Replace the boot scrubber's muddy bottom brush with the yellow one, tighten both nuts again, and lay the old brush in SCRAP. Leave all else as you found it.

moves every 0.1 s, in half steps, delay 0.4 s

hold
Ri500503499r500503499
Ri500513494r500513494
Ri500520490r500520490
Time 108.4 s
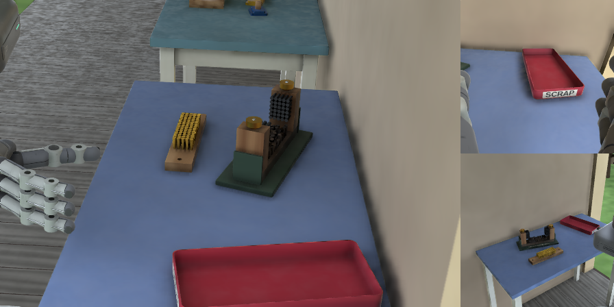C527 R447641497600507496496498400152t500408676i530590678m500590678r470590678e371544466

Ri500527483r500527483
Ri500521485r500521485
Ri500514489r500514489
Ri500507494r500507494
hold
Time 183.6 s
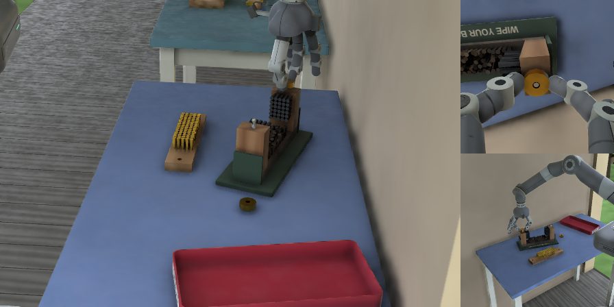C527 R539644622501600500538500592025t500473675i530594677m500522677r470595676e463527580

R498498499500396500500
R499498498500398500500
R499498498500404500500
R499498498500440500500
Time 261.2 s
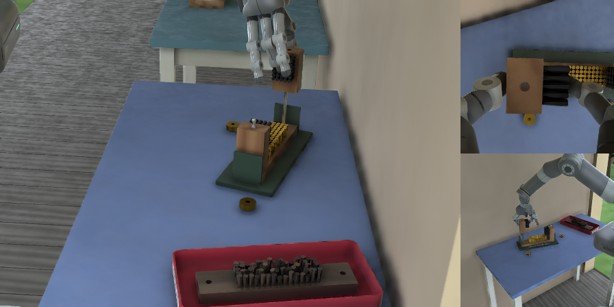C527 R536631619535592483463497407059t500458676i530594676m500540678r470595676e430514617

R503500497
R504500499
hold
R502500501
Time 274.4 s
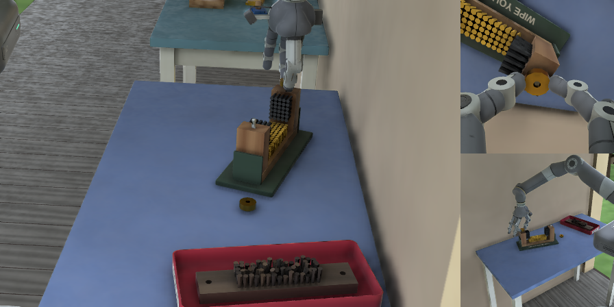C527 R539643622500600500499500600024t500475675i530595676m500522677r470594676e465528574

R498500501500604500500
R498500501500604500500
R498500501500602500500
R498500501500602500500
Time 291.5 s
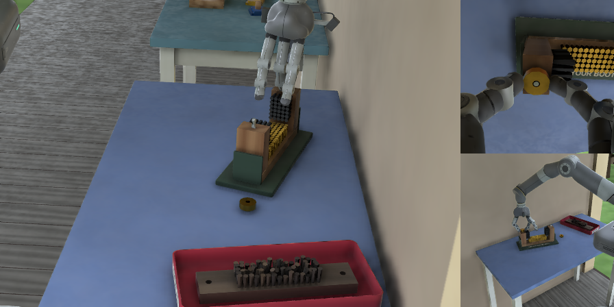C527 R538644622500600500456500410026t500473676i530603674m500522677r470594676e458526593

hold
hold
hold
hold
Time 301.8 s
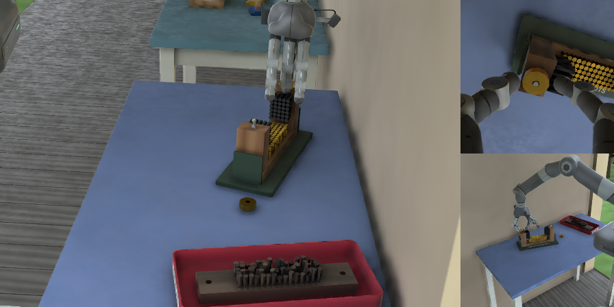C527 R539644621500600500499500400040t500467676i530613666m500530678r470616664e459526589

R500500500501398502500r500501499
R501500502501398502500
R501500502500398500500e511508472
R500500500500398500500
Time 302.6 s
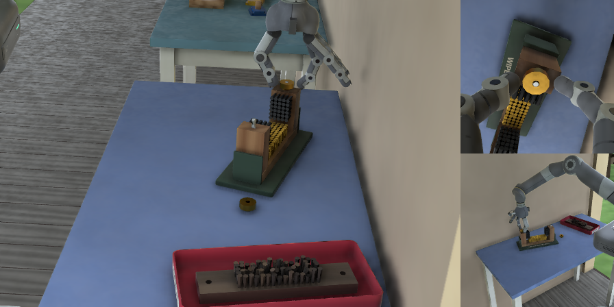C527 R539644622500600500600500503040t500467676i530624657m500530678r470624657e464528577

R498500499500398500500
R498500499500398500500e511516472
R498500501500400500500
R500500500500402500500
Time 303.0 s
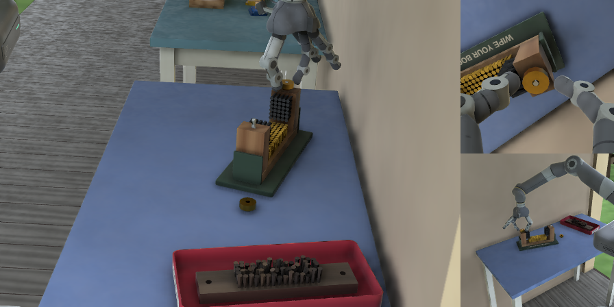C527 R539644622500600500568500574040t500467676i530624657m500530678r470624657e466530573

R498500501500404500500
R498500501500402500500e508512483
R499500498500402500500
R499500498500404500500
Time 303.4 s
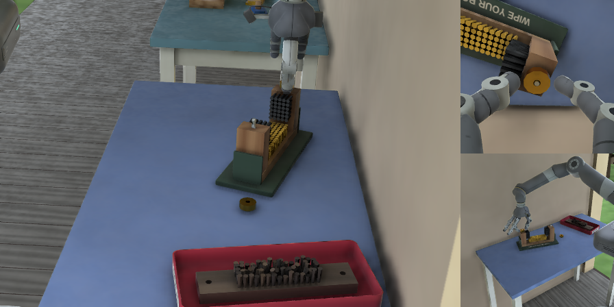C527 R539644622500600500496500600040t500467676i530624657m500530678r470624657e467532567

R498500501500432500500
hold
R502500499500496500500
hold
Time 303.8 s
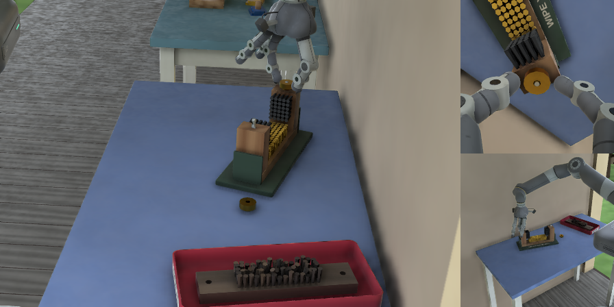C527 R538644622500600501429500570040t500467676i530624657m500530678r470624657e469534564

R500500500
hold
hold
hold
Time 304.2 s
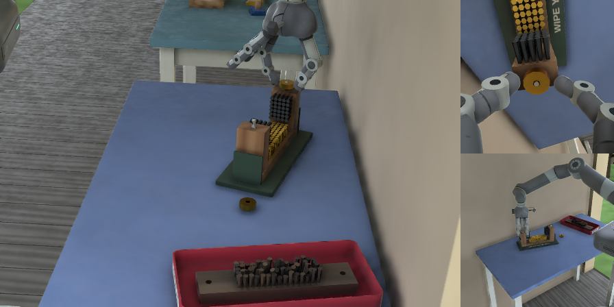C527 R538644622500600501415500553040t500467676i530624657m500530678r470624657e469535563

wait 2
R498500501t500505500m500495500
Rm500490500
Rt500505500m500495500
R500500500t500499500m500495500
Rt500504499m500495498r500499501
R501500502498502501500t500512496i500496503m500483494r500495504
R500500500498514501500t500519494i500493506m500473489r500493506
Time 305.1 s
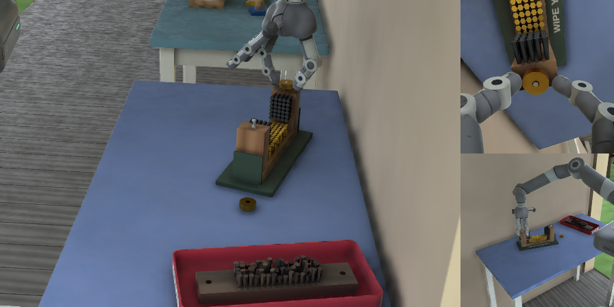C527 R538644622500600500416500554033t500470676i530624657m500526678r470624657e469535563

R500500500500530500500t500520493i500492506m500471488r500492506
R500500500500560500500t500520493i500492506r500492506e492486517
R501500502500586500500i500492506m500471488r500492506
R501500502499598498500i500492505r500492505
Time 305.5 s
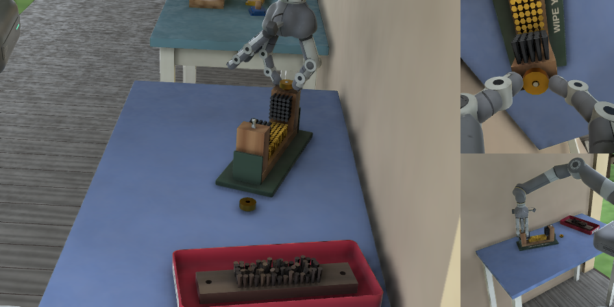C527 R538644622500600500416500554028t500472676i530623658m500523678r470623658e469535564

R500500500500600500500i500492505r500492505
R502500499500600500500i500492505m500472488r500492505
R502500499500600500500i500492505r500492505
R502500499500598500500i500492505r500492504
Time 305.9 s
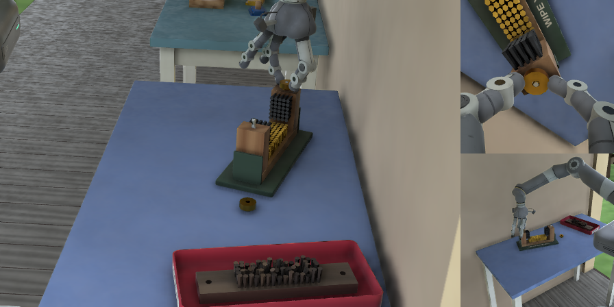C527 R538644622500600500447500585025t500473675i530613666m500522677r470613666e468533567

R502500499500598500500i500494503r500491504
R501500498500600500500
R499500498500604500500e493492514
R499500498500604500500i500497501
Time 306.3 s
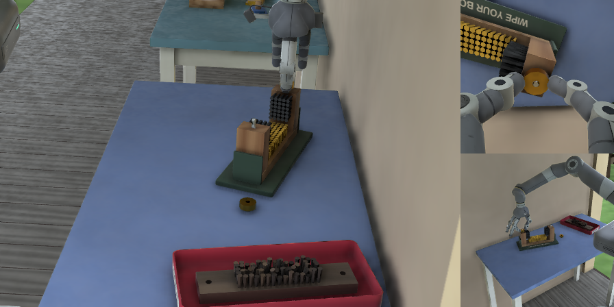C527 R539644622500600500521500598025t500473675i530604672m500522677r470603672e467531571

R499500498500604500500
R499500498500604500500
R499500498500604500500
R499500498500604500500
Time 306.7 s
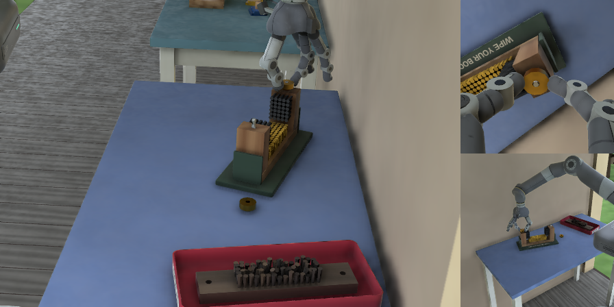C527 R539644622500600500584500555025t500473675i530597675m500522677r470595675e465529575

R499500498500604500500
R498500499500604500500e493496520
R498500499500604500500
R498500499500590500500
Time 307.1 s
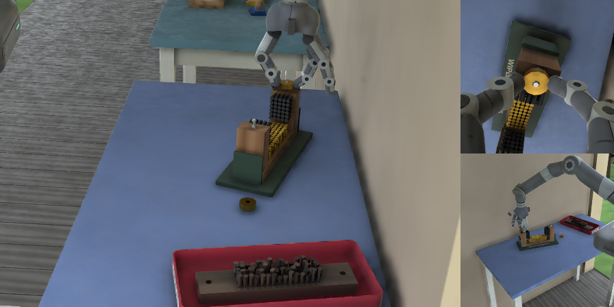C527 R539644622500600500598500478025t500473675i530595676m500522677r470595676e463527580

R500500500498566501500
R500500500498550501500
R500500500500546500500
R500498500500548500500
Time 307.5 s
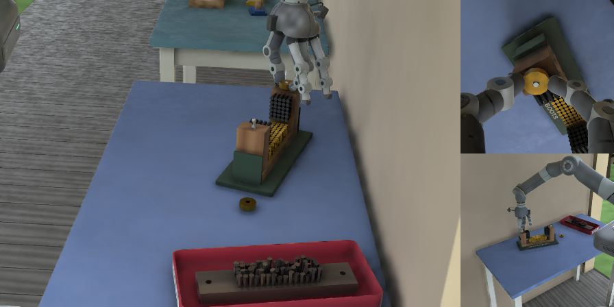C527 R539644621500600501552500414025t500473675i530595676m500522677r470595676e461526585

R500498500500548500500
R500500500500548500500
R498500501500546500500
R498500501499534498500
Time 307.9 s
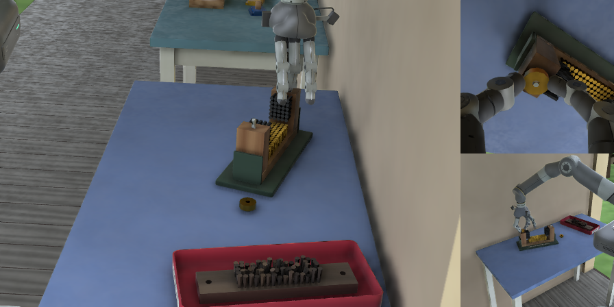C527 R539644621500600500510500400024t500474675i530595676m500521677r470595676e459526589

R500500500499516498500
R500500500500504500500
hold
Rt500518494m500473489
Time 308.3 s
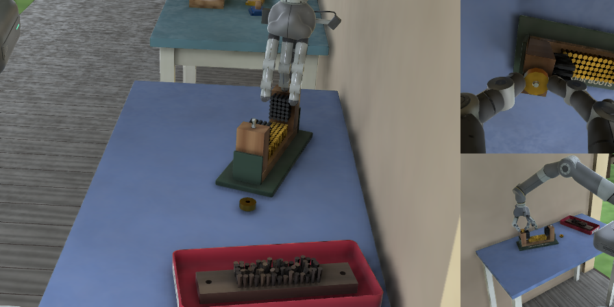C527 R538644621500600500473500404024t500474675i530595676m500521677r470595676e458526592

Rt500509497m500487495
Rt500499500m500500501
Rt500498500m500501500
Rt500497500m500502500
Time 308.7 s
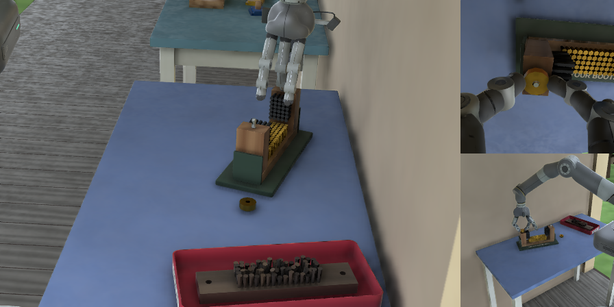C527 R539644621500600500467500405024t500474675i530595676m500521677r470595676e458526593

R500486500t500497500m500503499
R500466500t500493500i500510495m500508500r500510495
R498442494500496500500t500495500i500517491r500519489e488470485
R494426485500492500500i500517490r500518490
R491420465500484500500i500516489r500514491
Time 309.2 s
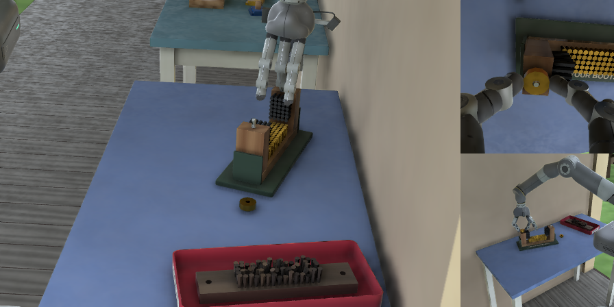C527 R538644621500600500467500406029t500471675i530595676m500524678r470595676e458526593

R485426444500476500500i500514490r500510493
R480442425501472502500i500510492r500510493
R476462409501470502500i500506495
R474482401499470502500
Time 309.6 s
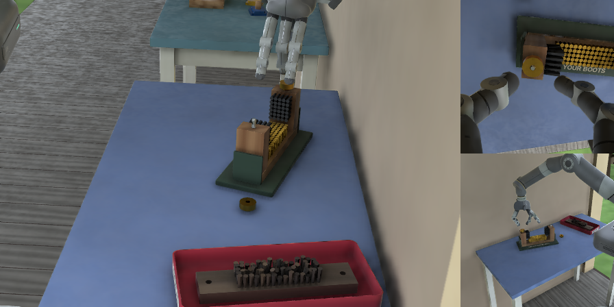C527 R538631619501600500471500404041t500466676i530611667m500531678r470613666e454519590

R474498401499470502500r500502498
R475512403501470502500
R475522403500470500500
R475530403500472500500
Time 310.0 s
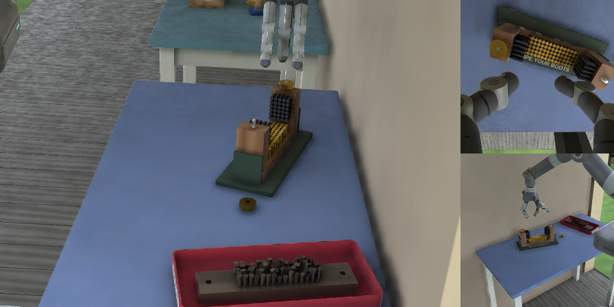C527 R533620602501600500493500400042t500466676i530624658m500531678r470623658e448507580

R476538409498472501500
R477548413498470501500e505502449
R478554417500470500500
R479562421500470500500
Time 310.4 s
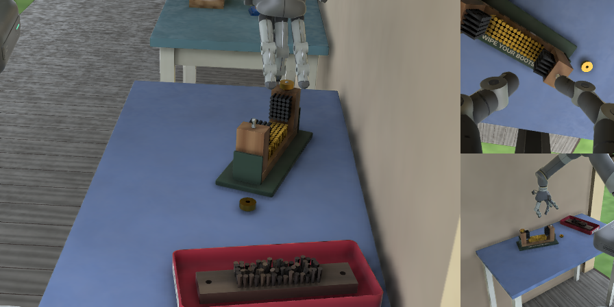C527 R527623580501600500517500401042t500466676i530625657m500531678r470625657e445501569

R479570429500470500500
R484578438500470500500
R485584444500472500500
R488588456500474500500
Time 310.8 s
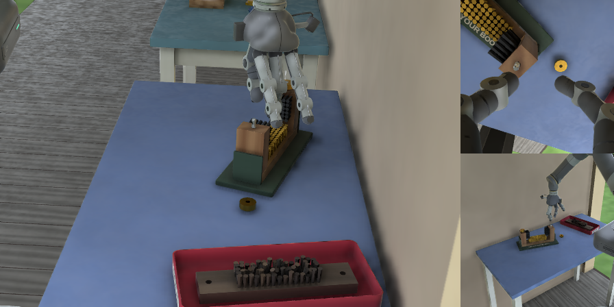C527 R522634561500600500539500408042t500466676i530625657m500531678r470625657e446501558

R492590469499476498500
R495580483498482499500
R497558490498490501500
R499532498
